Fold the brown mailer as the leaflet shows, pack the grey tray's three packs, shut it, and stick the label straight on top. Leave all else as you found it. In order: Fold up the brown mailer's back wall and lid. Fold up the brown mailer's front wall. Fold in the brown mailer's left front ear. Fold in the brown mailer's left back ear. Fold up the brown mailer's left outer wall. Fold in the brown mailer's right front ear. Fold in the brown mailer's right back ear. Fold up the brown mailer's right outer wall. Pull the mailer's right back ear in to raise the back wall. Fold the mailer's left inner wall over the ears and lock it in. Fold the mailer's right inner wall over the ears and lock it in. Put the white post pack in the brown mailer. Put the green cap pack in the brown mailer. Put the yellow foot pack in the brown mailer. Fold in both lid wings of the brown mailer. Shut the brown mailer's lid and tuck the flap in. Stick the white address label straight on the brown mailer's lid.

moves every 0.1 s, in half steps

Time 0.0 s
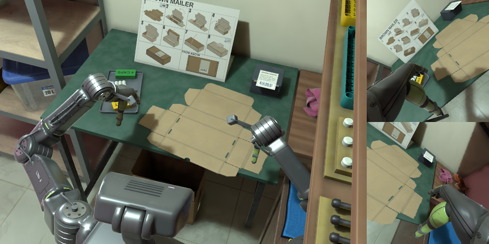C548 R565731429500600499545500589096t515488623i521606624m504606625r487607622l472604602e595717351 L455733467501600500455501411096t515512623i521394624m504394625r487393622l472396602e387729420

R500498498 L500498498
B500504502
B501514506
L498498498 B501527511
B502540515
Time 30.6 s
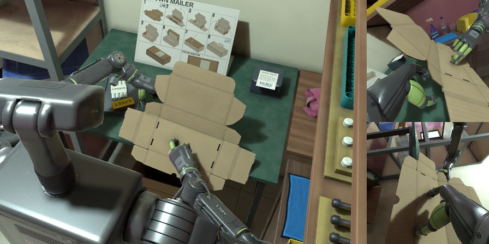C548 R506760442531561573430462561096t515490623i522603625m506604626r490540566l478539560e552728331 L478745484524593472404527509050t515486625i524421625m506421625r490460566l479461560e401700443

R502508500t504502500 L516446476496512492500
R502508502498500500500m501499500 L516444470504516494500
R502510502498502500500t503503501 L514450468510516494500
R500510506498506494500t503505501i501500500 L508472478518510492500
R500512510496512488500 L502498490522506492500e468506500
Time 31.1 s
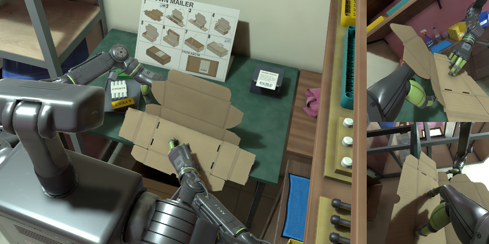C548 R506761442535561571431465563096t515490623i522603625m506604625r490540566l478539560e551729332 L482734478526594478408531523050t515486625i523421625m506421625r490460566l479461560e398698444

R500512510494516482500m502498500 L500518504516504496500
R500512510492518476500t503504501i502500500 L502530514512504500500
R500512512488518472500 L504540518508504502500i501499500
R500512510482516470500i503500500m499501500 L504544518506502502500
R500512508478514466500 L504548512508502502500
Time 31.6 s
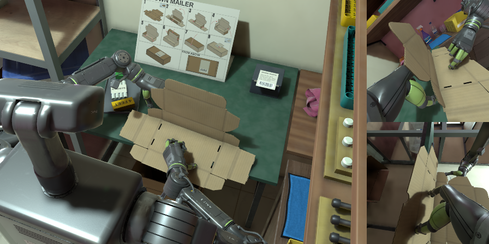C548 R505761443556556561434485574094t517494624i520603625m507602625r490540566l478539560e546732339 L483743482526596487408528528050t515486625i523422625m506421625r490460566l479461560e400699443

R500510506478510466500t501501500i504500500 L502548508510502502500
R500510502478506468500t499499500 L500542502512502506500i502498500
R500510500482504474500t498497500i505500499e488498540 L500532496512502508500
R502508498488504484500t497496500 L500516494508502506500
Ri506502499
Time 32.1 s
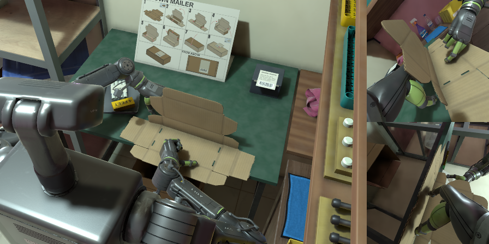C548 R505760444568550554435506576096t516491624i520602625m506603625r490540566l478539560e543733349 L483752484521598495408522531051t515486625i524420625m506421625r490460566l479461560e402702442

Ri507503498
Ri507504498
Ri508505497 L498502494500500504500i501501501
Ri509506497 L496496482504498520500
Ri509506497 L496492468508498536500
Ri510507496 L494496460510498536500i501501500e490470514
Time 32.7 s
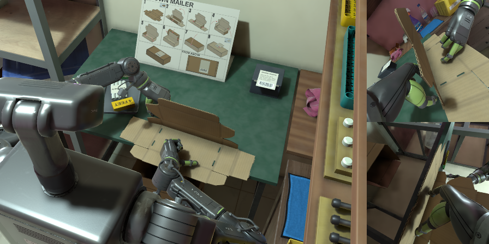C548 R505760444568550553436506576096t515490624i520604625m506603625r490540566l478539560e543733349 L482751480505600499405505530050t515486625i523421626m506421625r490460566l479461560e401699443

Ri510507496 L492504460508500530500
Ri511507496 L490514460504502518500
Ri512506496 L488520466
Ri512506496 L490516480i502498500
Ri512505496 L496510492i503496500
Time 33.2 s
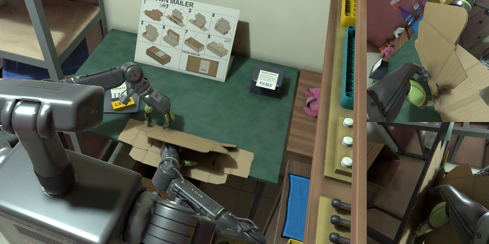C548 R505760444568550554436505576096t515491624i523608623m506603625r490540566l478539560e543733348 L480752473495600503405495530048t515486625i523424625m506421625r490460566l479461560e397697444

Ri512504497 L504498510i503495500
Ri512504497 L510488526i503494500
Ri512504497 L516484538500500502500
Ri512504497 L516486540i501496500
Ri512504497 L510494530500496500500i500497500
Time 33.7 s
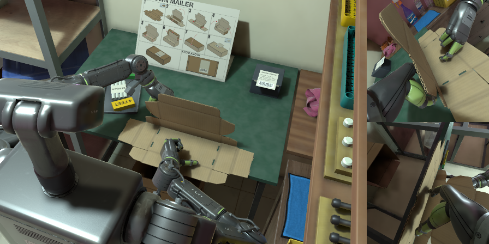C548 R505760444568550554436505576096t515490624i523608623m506603625r490540566l478539560e543733348 L483750481494600502405494530051t515486625i525419625m506421625r490460566l479461560e406695444

Ri512503497 L506498520500492500500
Ri512503497 L504500516502490500500i499499500
Ri512502497 L504502516502488500500i499502500
Ri512502497 L506506516500488500500i499503500
L498506518500488500500
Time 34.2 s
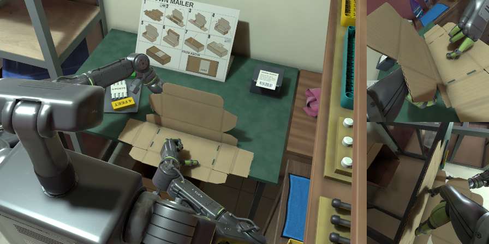C548 R505760444568550554436505577096t515490624i524609623m506603625r490540566l478539560e543733349 L485751486494600501402494520051t515486625i524420625m506421625r490460566l479461560e411694443

Ri512502497 L472506526500484498500
Ri512502498 L446508534500482496500
Ri512501498 L430504533500482494500e430506511
Ri512501498 L426500527500484494500
Ri512501498 L424498525500486492500
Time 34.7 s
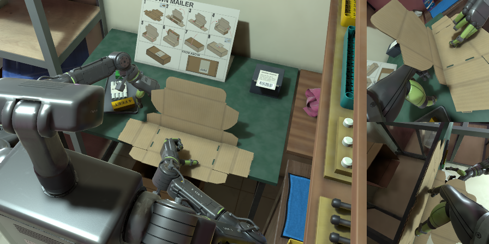C548 R505760444568550554436505577096t515490624i524608623m506603625r490540566l478539560e543733349 L469752494498600500400498504050t515486625i524420625m506421625r490460566l479461560e397695445

Ri512501498 L432498521500488492500
Ri512501498 L460498510500492496500
Ri512502498
hold
hold
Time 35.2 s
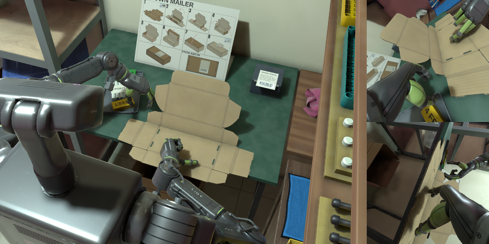C548 R505760444568550554436505577096t515490624i524608623m506603625r490540566l478539560e543733349 L462752496501600500400501500050t515486625i524420625m506421625r490460566l479461560e388697444

Ri512502498
Ri512501498 L500498500t500501500i500499500m500498500
R508496494490502498500i512501498 L496498494502494502500t500513500i500487500m500486500
R516462492490504502500i512501498 L492500484504482502500t500523500i500476500m500475501
R538452486488512510500i508501498 L486500478506476502500t500522499i500477499m500476500
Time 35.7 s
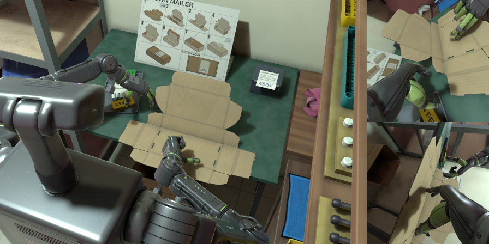C548 R508755444567554550438505578096t515490624i535606624m506603625r490540566l478539560e545731349 L461752495499600502400500491086t515502625i524401626m507402626r490460566l479461560e384697444

R562464479488522524500i498500500 L486498474508474502500t500515498
R580482475488526534500i491498501 L488498472508474502500m500495499e454488494
R586492475488528538500i490498501 L490498472508474502500
R588494477488530538500 L490498474508474502500
R588496479488530536500 L488500476506474500500
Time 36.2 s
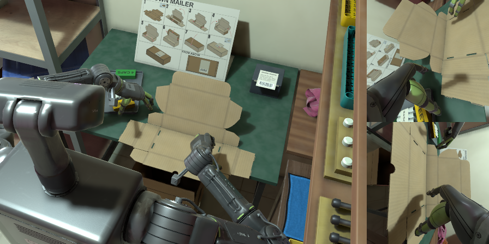C548 R530752437555579527459497591096t515491624i524600626m506603625r490540566l478539560e556723341 L458752488496599510406499467096t515512623i524394624m507393625r490460566l479461560e371695442

R588496477490528538500 L486500476506474502500
R588496477490528538500e538450462 L488500474506474502500
R588496477488528538500 L490500474508474502500
R590496481488528536500 L488502476508474502500
R580498503492524530500 L488502476506474502500
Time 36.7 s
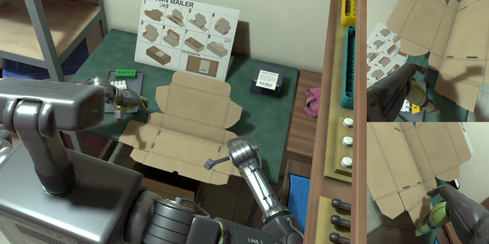C548 R554752431527596507486497599096t515491624i524600626m506603625r490540566l478539560e565710331 L454753482491599515417501445096t515512623i524394624m507393625r490460566l479461560e366696440

R570498533494516520500 L486506476506474502500
R550514548496506510500 L488518482506480502500
R530536548 L492530490504488500500
R514540530 L496532492502494500500
R502528510502500498500 L498526496
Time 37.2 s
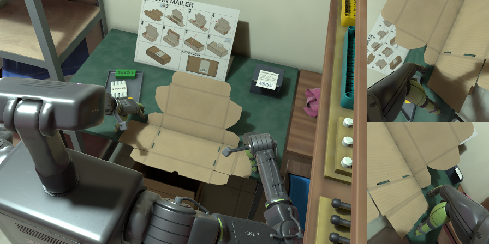C548 R564759442520598504491498600096t515491624i524600626m506603625r490540566l478539560e563713340 L452760479488598517425502434096t515512623i524394624m507393625r490460566l479461560e365701438

R498520498 L500518496
R496518496 L500518494500500500500e506504500
R480512494 L490514492500496500500
R456510490 L474506486500492500500
R438508493i501503499 L456506484
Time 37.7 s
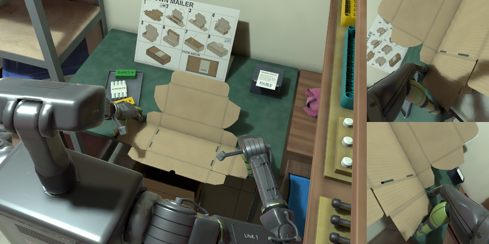C548 R559762441521598506491496600096t513490623i522601626m506603625r490540566l478539560e562715339 L450762477488598517427503431096t514512623i524393624m507393625r490460566l479461560e364703437

R430508499498498500500t503501500i502503499 L440506492500496500500
R426506503t504501501i503503499 L432506499t501501500i499501501
R426506505 L430506501498498500500
R446504504498498500500t504502501i504503498 L446504502t501500500
R476502502t504502501 L474502504i500502501m500502501
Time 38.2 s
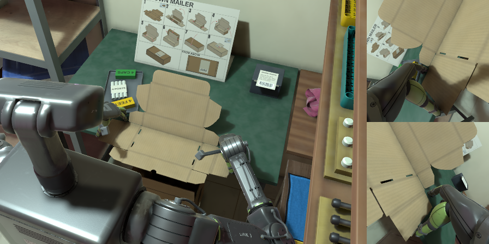C548 R544762442521598506490496599096t514490624i523602625m506603625r490540566l478539560e558720342 L435762477488598517428503430096t514514622i523393624m507392625r490460566l479461560e352700432

R496488502t504502501 L492486504498502502500
R504464502t503502501i503503498 L496462504t502498501i500503501m499503501
R486456488t501501500i501503498 L494452480500504494500i500501500m500501500
R456470464t498500500i499502499 L489462438500506486500t500499500e456478476
R432486461498492500500 L487474410500508480500i500498500
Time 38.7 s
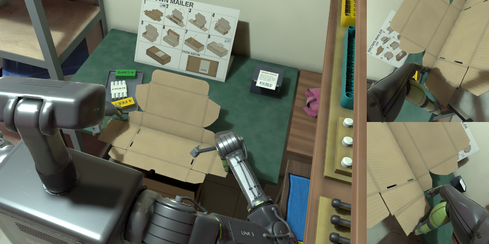C548 R538755438521598505488497599095t516491624i525600626m506603625r490540566l478539560e559718342 L434754469495598517426508433096t516511623i523395624m507394625r490460566l479461560e346695429

R426492477496480502500t498499500 L487476404498508478500t499501500
R430498503494468506500 L487478408498508478500
R440500528494460508500i500504499 L489480412498510478500
R446502538492456508500 L499488412502510478500
R448500538492456508500 L511502412510508476500
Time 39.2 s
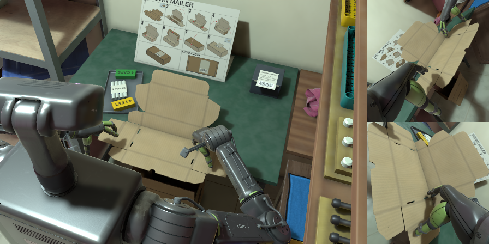C548 R520755443514599505456502590096t515491624i524602626m506603625r490540566l478539560e556719350 L433750445517597518424525440096t515512623i523396625m507394625r490460566l479461560e332693417

R448500536494456510500 L525518416518506476500
R450500534494458510500 L539530428524504478500
R452500534494460508500 L549536438528504478500e526586478
R450502536494458508500 L552542440532502478500e532594468
R450502538494456508500 L553544438534502478500e538600452
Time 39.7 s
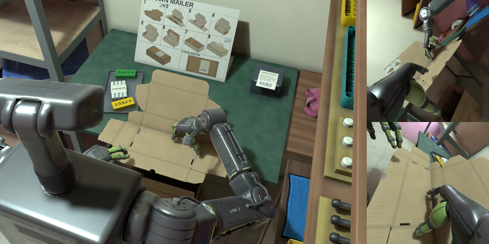C548 R505756454504600502424502565096t515491624i524603625m506603625r490540566l478539560e549718367 L445760427538584539430554453096t515512623i523396625m507394625r490460566l479461560e335712408

R450500538494456508500 L553544434534504476500e542594444
R458508530496464506500 L544548444528504480500e540574452
R478522514 L522554468516502490500e528544470
R496534500500496500500 L506556490e518522486
R502540498 L500560496e516518492
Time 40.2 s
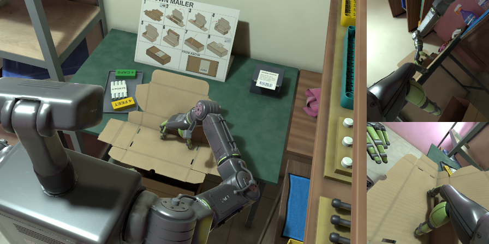C548 R498761459500600501412499547096t515491624i524603625m507602624r490540566l478539560e540717378 L453774418547572551436568464096t515512623i523396625m507394625r490460566l479461560e344729397

R502536496 L500550498
R504534494 L500524500
Rm499501503
R504532494 L500500504
hold
Rm499502503
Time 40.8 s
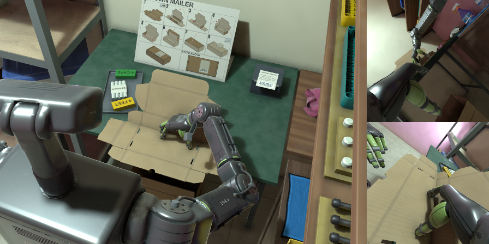C548 R497761460498600504412496547096t515490624i524603625m507602624r490540566l478539560e540718377 L453779417547572551436568464096t515512623i523396625m507394625r490460566l479461560e345731396

Ri499500500
Rm499503503 L502500506
Rt501502501 L502500508
L502500508
Ri501500500
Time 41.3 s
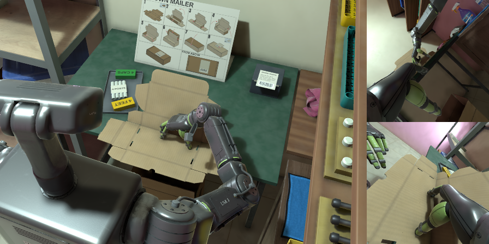C548 R497761460497600504412496547096t515491624i523603625m507602625r490540566l478539560e540718377 L453779418547572551436568464096t515512623i523396625m507394625r490460566l479461560e346731397

Rm499504502
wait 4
Rm498504501
hold
hold
hold
Rt501500500
L502504510t500487502i500508501m500508500
L506514534500502502500t500483502i500512501m500512500
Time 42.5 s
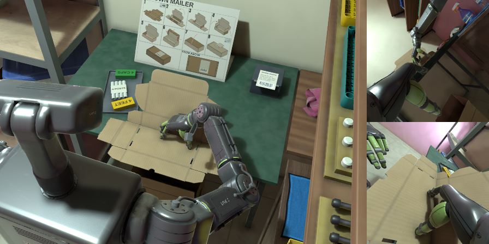C548 R498761460498600504412496547096t515491624i524603625m506603625r490540566l478539560e540718377 L453780419547572551436568464096t515510624i523398626m507396625r490460566l479461560e346731397

L510516552500504502500t500485501m500512500
L512502548t500490500m500512500
L512486534t500490500i501505499m500512500
L510470520t500494500i500508499m500512500
Rt501499499m498504501 L508462512i500509500m500505500
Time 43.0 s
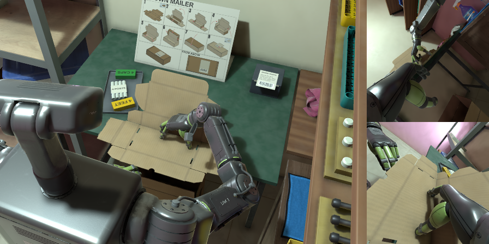C548 R497761460498600504412496547096t515491624i524603625m506603625r490540566l478539560e540718377 L456778428547572550435567465059t515489625i524413626m507418625r490460566l479461560e347730401

Rt501499499 L506458510t500498500i500503500m500503500
L506454510496498502500i500505500e496484518
Rt501499500m501503502 L510444512488492508500t500498499e502484526
Rt501500500 L512438516482488514500i500501499m499497500r500500499e510486534
Rt501501500 L516436524478486518500t500499500i500501500m499492501e522488546
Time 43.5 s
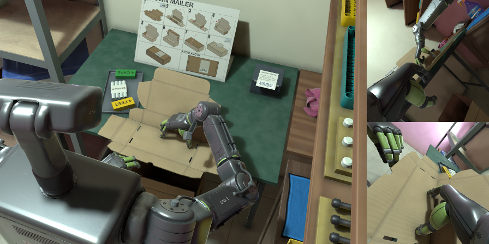C548 R497761460499600504412497548096t515492624i524603625m503604626r490540566l478539560e540718378 L457766430541579546433560456047t516487624i523420625m507429624r490460566l479461560e347726406

Rt502503500m503502501 L522442534476486520500m499489501e538486556
L526450544476488520500m500487502e549486562
Rt502502501 L528462550476488520500m500487502e555484562
Rm504499501 L528478554476488520500m500487502e560482560
L528490556476488518500m500489501
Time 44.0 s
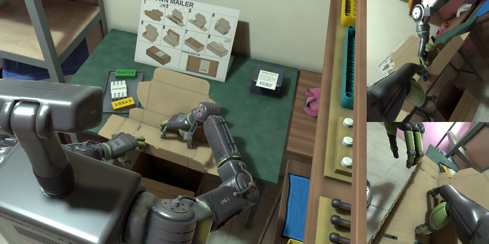C548 R498761460499600504412497548096t516494624i524603625m503606625r490540566l478539560e540718378 L463755440521593530431536437050t516486625i523420626m506422625r490460566l479461560e360722422

Rm505498501 L524506552482492512500m500490501
Rm505498502 L520522548490494508500
Rm506497502 L514534538
L506534526
Rt501501500m506496502 L500532518
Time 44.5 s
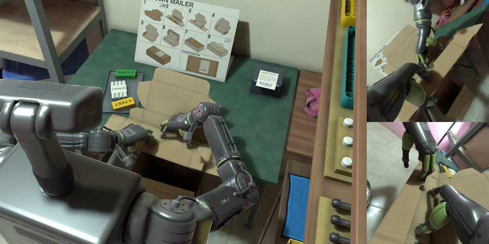C548 R498761460499600504413497549096t515494624i524603625m505607625r490540566l478539560e540718378 L467758449516596524432528432048t515486625i523422625m506424623r490460566l479461560e367722426

Rm506494502 L496524510496500504500m500487503
L492504500494506508500
Rm504493502 L488484490490512512500i501498501m500487504
Rt504502501m502493502 L484472480488518514500i501500500
Rm501493502 L482472470488522514500
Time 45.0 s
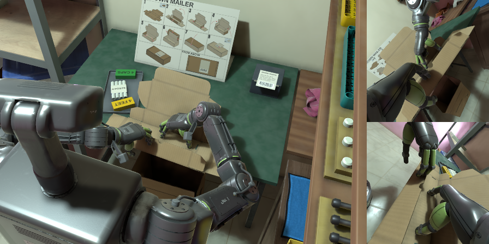C548 R497761461498600504412497548096t515492623i524603625m509606625r490540566l478539560e540718378 L465755446512598518425521437054t515486625i524420626m506415627r490460566l479461560e364717429

Rm501492502 L480482464488524514500i500501500
Rm500492502 L480492462488526514500m501498500e484464516
L478500462490526514500m501501500
Rm499492503 L476496466490522512500m500504499
Rm499491503 L468470482m500505499
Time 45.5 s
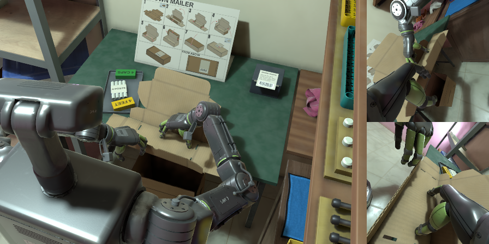C548 R497761461498600504412497547096t515492624i524603625m509605624r490540566l478539560e540718378 L458752435503600507411506455055t515486625i524421626m507413627r490460566l479461560e360709432

Rm498491503 L462450508494500500500m500507499
Rt502503500 L466462536484490494500m500505499
L472480558472482488500m500504499
Rm499490503 L477490568468478486500
Rt503503501 L479494568468478486500
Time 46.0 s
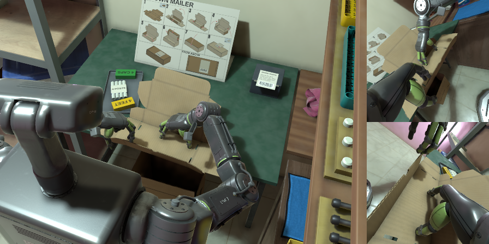C548 R497761460498600504412497547096t514492623i524603625m507605625r490540566l478539560e540718378 L450744445511599490416503445051t515486625i524421626m507420625r490460566l479461560e349700430

Rm499489503 L477494566468478484500
Rt504503501m498489503 L478494556474480486500
Rm498489503 L490496530486490492500
Rm498489503 L500498508
L502500500
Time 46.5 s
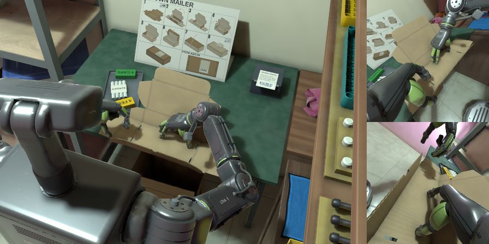C548 R497761460498600504412496547096t515491623i524603625m507604625r490540566l478539560e540718378 L446742456523594474424500435051t515486625i524421626m507421625r490460566l479461560e345698428

hold
Rm498488503 L504506498502500504500
R508528488m498488502 L510520498512506510500
R508522488 L514532498522514516500
R508516490m499488502 L516538496524516518500
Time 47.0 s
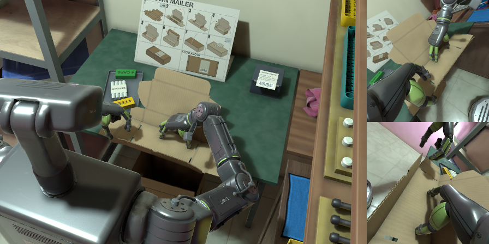C548 R497761460498600504412496547096t516492624i524603625m505604625r490540566l478539560e540718378 L447747456515597481421500438051t515486625i524421626m507421625r490460566l479461560e348700429

R508510490 L514542494522514516500
R508504490m500488502 L510552492516510512500e518518504
R506500492t499499500 L504554490512506508500e512520498
Rt497497500m501494501 L498532484e500512494
Rt497497500m501498501 L494508480
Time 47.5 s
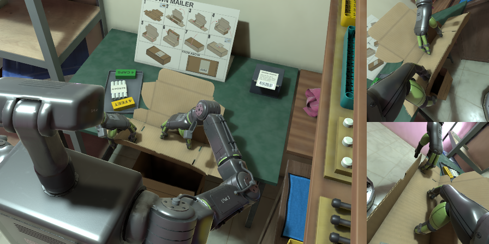C548 R498760460499600501412499547091t517493624i524603625m505595627r490540566l478539560e540718378 L449759455504600494416500445051t515486625i524421626m507421625r490460566l479461560e352704430

R504504494498498496500t498498500m501501500 L496498480500496500500
R504504492498494498500m501503500 L502498482500494500500
R504504494498492498500m501504500 L506498484500492500500
R504504496498492498500m501505500 L506498484500492500500
R504504494498492498500m500505499 L504498484500492500500
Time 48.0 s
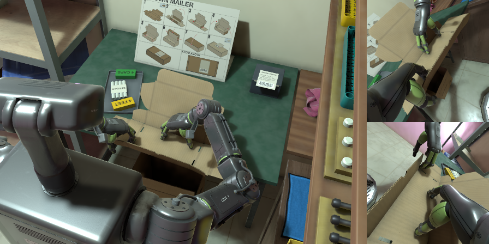C548 R498760459500600501409499542095t515491624i524603625m506598626r490540566l478539560e540717379 L449759450505600494420500441051t515486625i524421626m507421625r490460566l479461560e351706429

R504506494498494498500m500505499 L502496488496492498500
R502512496m500504499 L496492494486492488500
R500520496 L490488502476492480500
R500526496 L488486506472492478500
R502530494 L490488508476492480500
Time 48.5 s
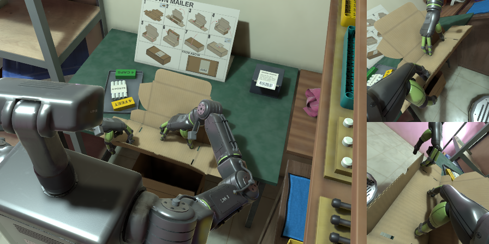C548 R498761459498600503408497540096t515490624i524603625m507603624r490540566l478539560e539717379 L448757449517596479424500435051t515486625i524421626m507421625r490460566l479461560e347704426

R502530494m499502502 L496492506486494488500
hold
hold
Ri499500500m499503503
Rt500502501
hold
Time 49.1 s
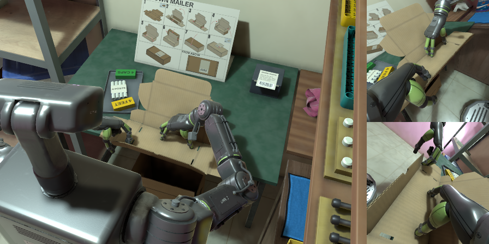C548 R498761459497600503408496540096t515490624i523603625m507602625r490540566l478539560e539718379 L448756449523594474426500433051t515486625i524421626m507421625r490460566l479461560e345703425

Rm499504503 L500500498
hold
Ri501500500
Rt500501500
Rm499503501
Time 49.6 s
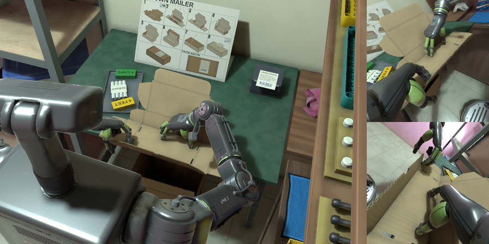C548 R498761459497600504408496540096t515491624i524603625m507604626r490540566l478539560e539718378 L448756449523594474426500433051t515486625i524421626m507421625r490460566l479461560e345703425

L500502510500502500500
L502508538500508500500
L507508564502512500500
Rt501500500m499502501 L519494570500508500500
L533482562500504500500
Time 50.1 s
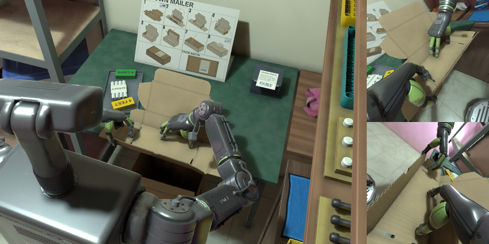C548 R498761459497600504408496540096t515491624i524603625m506604626r490540566l478539560e539718379 L449756460521594473422500437051t516487625i524421626m507421625r490460566l479461560e350703429

L550480546t499499500
L562484523
L570490497t499497499e554504526
Rm499501501 L566498473t500496499
Rt500500499 L552506454
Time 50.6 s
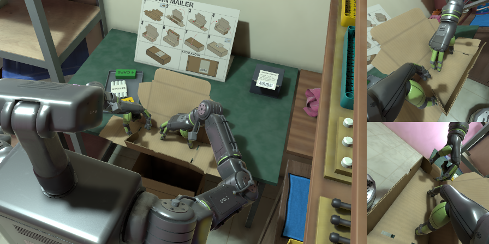C548 R498761460497600504408496540096t515491624i524603625m506604625r490540566l478539560e539718379 L465753463521594473421500438051t513486624i524421626m507421625r490460566l479461560e364705436

L534512448t502497500
Rt500501500 L516508468
Rt501503501 L500500496
Rt501504501 L486494524t502501501
Rm500500502 L476490544
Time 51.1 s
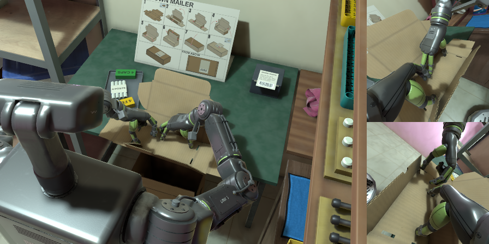C548 R498761459498600503408497540096t515491623i524603625m506604625r490540566l478539560e539718379 L469754459521594473422500438048t515483624i524421626m507421625r490460566l479461560e366707436

L466490546t501502500
Rt501504501m500499502 L454494540t500502500
L442500536
Rm499498502 L434506535t499501500
L432508535
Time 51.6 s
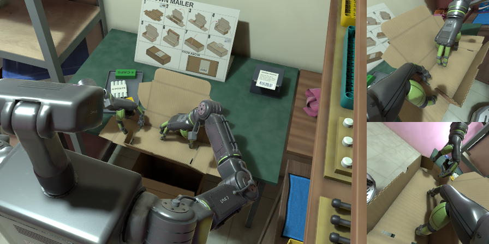C548 R498761460498600503408497540096t515492623i524603625m506605625r490540566l478539560e539718379 L455754470521594473422500438050t516486625i524421626m507421625r490460566l479461560e358703434

L436508537502500502500
Rm500497502 L448502542510500510500
L464494548520500516500
L476490552524500520500e504476512
L488492554524500518500
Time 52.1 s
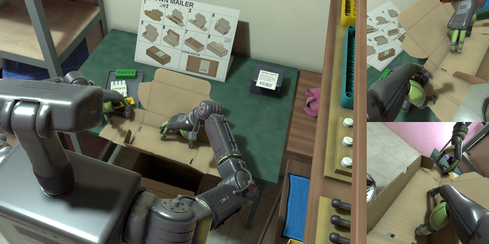C548 R498761460498600503408496540096t515492623i524603625m506605625r490540566l478539560e539718379 L442754482512598485422500438050t515486624i524421626m507421625r490460566l479461560e354699434

Rm500496503 L510500558516500512500
L528508550508500508500
L544510512504500504500
L542510474500500500500
Rm499496502 L516498454490500492500
